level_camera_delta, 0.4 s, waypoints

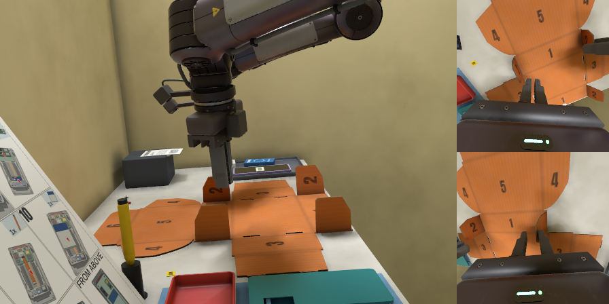R -38 209 871, 0 98 -21, 1 21 98, 24. L -22 179 708, 3 99 15, 44 -15 89, 6. Base. Camera 278, -2 19 98, 100 8 0

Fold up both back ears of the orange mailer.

R490479518506498487512 L523497487493565506519 B500500500
